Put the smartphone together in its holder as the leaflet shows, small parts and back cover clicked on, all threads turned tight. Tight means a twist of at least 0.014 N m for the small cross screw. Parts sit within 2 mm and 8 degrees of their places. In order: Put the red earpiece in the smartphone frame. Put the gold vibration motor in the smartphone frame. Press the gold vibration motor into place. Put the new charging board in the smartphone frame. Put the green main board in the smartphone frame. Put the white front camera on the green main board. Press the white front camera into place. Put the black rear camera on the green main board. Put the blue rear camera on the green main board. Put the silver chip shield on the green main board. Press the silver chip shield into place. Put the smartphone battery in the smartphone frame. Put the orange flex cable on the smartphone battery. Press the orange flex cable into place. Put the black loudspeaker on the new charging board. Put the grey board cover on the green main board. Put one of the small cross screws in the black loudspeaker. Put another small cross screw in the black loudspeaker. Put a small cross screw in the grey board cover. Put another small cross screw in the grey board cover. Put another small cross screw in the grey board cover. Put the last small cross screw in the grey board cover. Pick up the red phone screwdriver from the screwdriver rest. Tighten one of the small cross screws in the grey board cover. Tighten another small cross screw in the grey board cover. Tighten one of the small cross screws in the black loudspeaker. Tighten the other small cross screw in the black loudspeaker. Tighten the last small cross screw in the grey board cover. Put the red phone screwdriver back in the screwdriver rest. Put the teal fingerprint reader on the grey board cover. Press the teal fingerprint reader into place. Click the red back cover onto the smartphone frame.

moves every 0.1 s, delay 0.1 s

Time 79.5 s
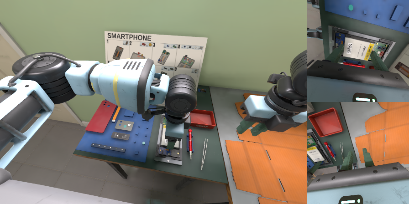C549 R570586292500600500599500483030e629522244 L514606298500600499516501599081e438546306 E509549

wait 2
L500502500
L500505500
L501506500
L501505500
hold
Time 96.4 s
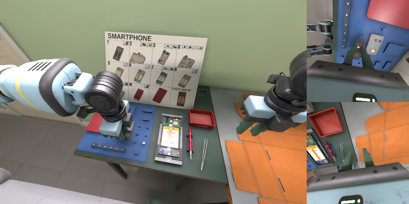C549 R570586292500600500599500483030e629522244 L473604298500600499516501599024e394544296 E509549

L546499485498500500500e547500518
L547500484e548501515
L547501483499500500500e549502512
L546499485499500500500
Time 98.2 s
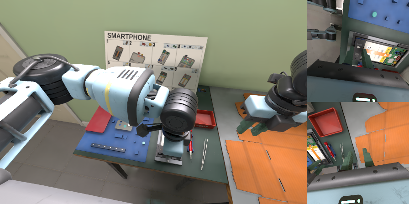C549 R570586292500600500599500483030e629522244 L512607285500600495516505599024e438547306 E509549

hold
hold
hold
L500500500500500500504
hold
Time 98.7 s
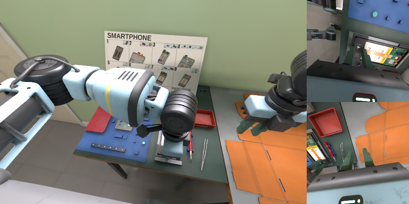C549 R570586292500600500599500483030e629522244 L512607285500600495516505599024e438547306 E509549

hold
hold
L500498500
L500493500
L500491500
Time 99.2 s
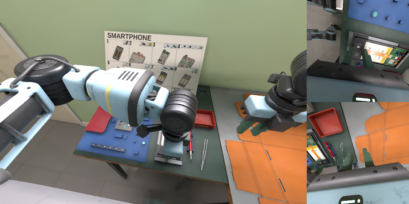C549 R570586292500600500599500483030e629522244 L512607285500600495516505599028e438547306 E509549

hold
L500499500
hold
hold
L497497502500500500521
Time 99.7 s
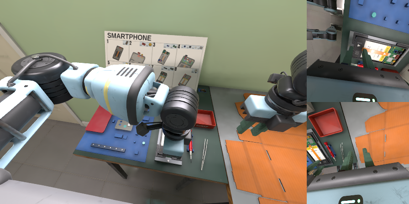C549 R570586292500600500599500483030e629522244 L512605284500600495516505599028e438546306 E509549

L492495505e492493500
L484496510
L477499515
L467501521501500500500
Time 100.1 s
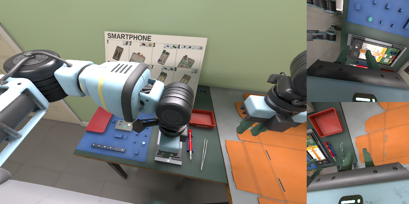C549 R570586292500600500599500483030e629522244 L508604287500600495517505598049e433544307 E509549

L459500526
L454500528501500500500
L453500529501500500500e453496489
L454500529502500500500e454495486
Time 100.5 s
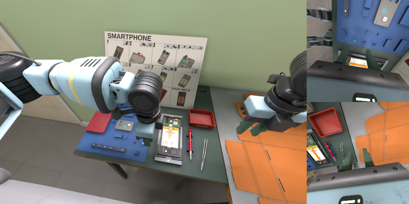C549 R570586292500600500599500483030e629522244 L491604297500600496517503599049e415544304 E509549

L456500527e458497484
L463501523501500501500
L472503517501500501500
L484507510
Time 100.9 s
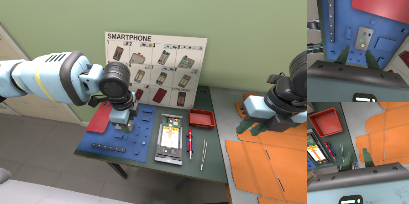C549 R570586292500600500599500483030e629522244 L473604309500600498517502599049e397543298 E509549

L493510505
L498508502
hold
hold
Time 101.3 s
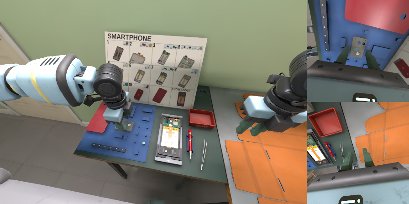C549 R570586292500600500599500483030e629522244 L469607312500600499517501599049e394545296 E509549

L500500500
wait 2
L500503500
L500506500
L500507500
L500507500
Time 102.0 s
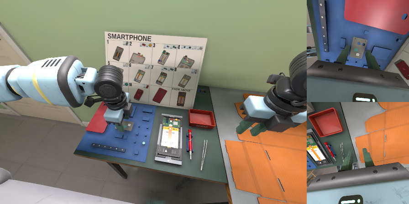C549 R570586292500600500599500483030e629522244 L468609312500600499517501599049e394546296 E509549

L500505500
hold
hold
L500499500500500500497
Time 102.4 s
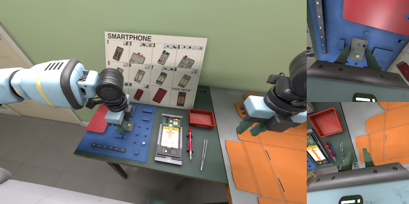C549 R570586292500600500599500483030e629522244 L469611312500600499517501599049e394547296 E509549

hold
L500500500500500500497
hold
L500500500500500500497
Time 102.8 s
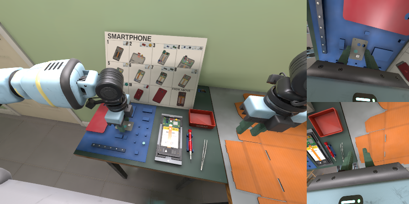C549 R570586292500600500599500483030e629522244 L469611312500600499517501599043e394547296 E509549

hold
L500499500
L500496500
L500491500
L503486500
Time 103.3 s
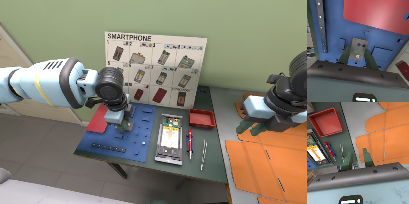C549 R570586292500600500599500483030e629522244 L469609312500600499517501599042e394546296 E509549

L508484500
L523489502e521492511
L538495503501500500500
L547499502
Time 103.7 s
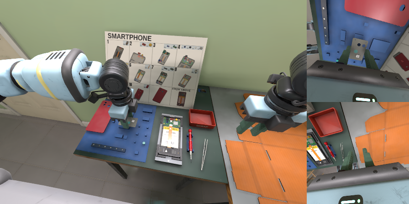C549 R570586292500600500599500483030e629522244 L476604312500600499517501599042e398543299 E509549

L550499502501500500500
L550500503
L549500503502500499500e546499508
L548501502e545498505
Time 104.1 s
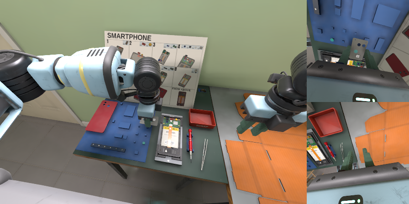C549 R570586292500600500599500483030e629522244 L499604314500600501517499599042e423544306 E509549

L545501502e545499503
L536502502501500500500
L525502502
L514505501
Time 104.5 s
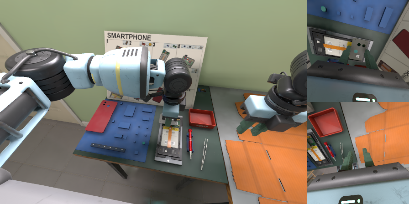C549 R570586292500600500599500483030e629522244 L514604314500600502517498599042e437543306 E509549

L506509500
L502507500
hold
hold
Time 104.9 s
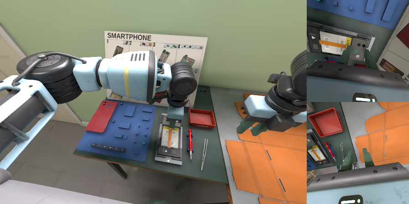C549 R570586292500600500599500483030e629522244 L517607314500600502517498599042e441545306 E509549

hold
hold
L500502500
L500503500
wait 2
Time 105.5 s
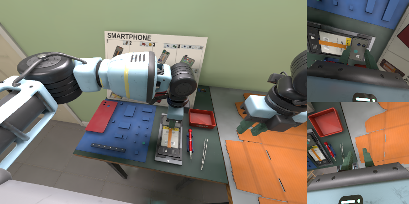C549 R570586292500600500599500483030e629522244 L517607314500600502517498599042e441545306 E509549

hold
L500500500500500499504
hold
L500500500500500500500
hold
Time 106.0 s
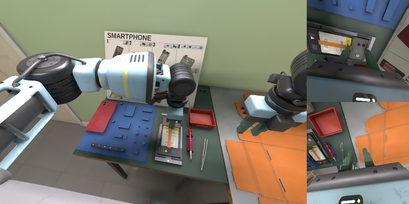C549 R570586292500600500599500483030e629522244 L517607314501600502517498599046e440546306 E509549

L500497500
L500492500
L500491500
hold
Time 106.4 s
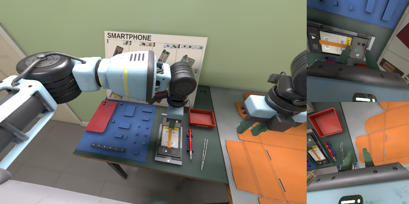C549 R570586292500600500599500483030e629522244 L517606314501600502517498599046e441545306 E509549

hold
hold
L497499498500501500464
L493497496
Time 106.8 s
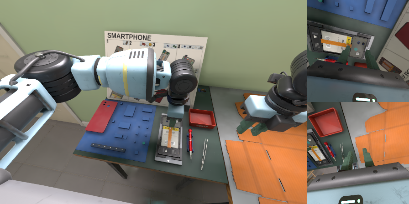C549 R570586292500600500599500483030e629522244 L517604314501600502517498598044e440544306 E509549

L488498493500502500500
L483499490499504500500
L475500484499507501500
L467500479499508501500e468496499
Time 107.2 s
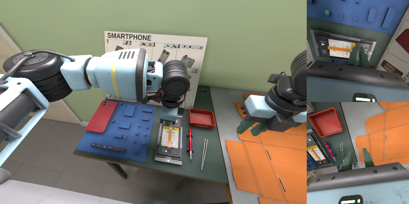C549 R570586292500600500599500483030e629522244 L511604311501600502522498598010e435544307 E509549

L461500475499509500500
L458500474499510500500
L458500473499511501500
L458500473499510501500
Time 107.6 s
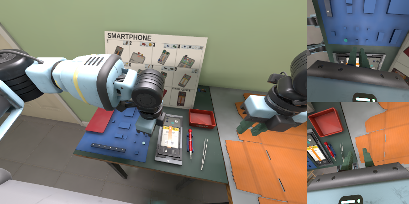C549 R570586292500600500599500483030e629522244 L494604300501600501535499593010e419543305 E509549

L459500474499510501500
L462501476498509501500e464496488
L469502481498508501500e471498488
L478503486499506501500e479501491
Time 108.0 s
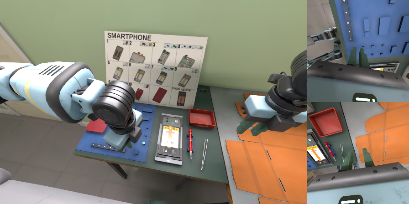C549 R570586292500600500599500483030e629522244 L475604288500600499550500587010e400543299 E509549

L487507491
L493510496500501500500
L498506499
hold
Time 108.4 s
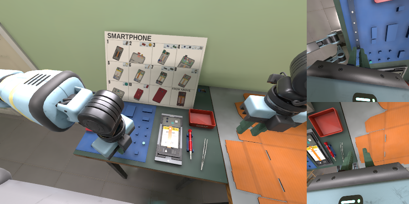C549 R570586292500600500599500483030e629522244 L471607286500600500552500585010e396545298 E509549

hold
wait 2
L500503500
L501506500
L501506500
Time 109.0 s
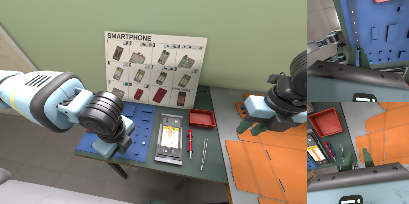C549 R570586292500600500599500483030e629522244 L472608286500600500552500585010e396545298 E509549

L500504500
L500503500
L500501500
hold
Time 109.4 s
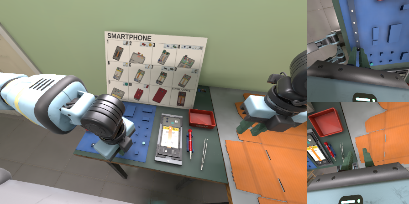C549 R570586292500600500599500483030e629522244 L472610285500600500552500585010e396546298 E509549

hold
hold
L500500500500500500497
hold
hold
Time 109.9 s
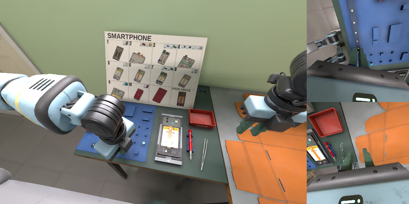C549 R570586292500600500599500483030e629522244 L472610285500600500552500585004e396546298 E509549

L500500500500500500497
hold
hold
L500497500
L500493500
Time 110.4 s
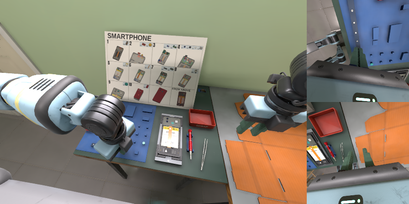C549 R570586292500600500599500483030e629522244 L472610285500600500552500585002e396546298 E509549

L501488500500500500507
L504486500
L517488499
L532492499500500500507
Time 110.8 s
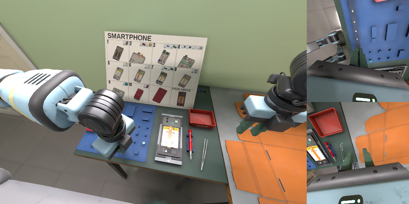C549 R570586292500600500599500483030e629522244 L472605285500600500552500585003e397544298 E509549

L544496499e547496517
L548498499e551496515
L547500499
L543501499
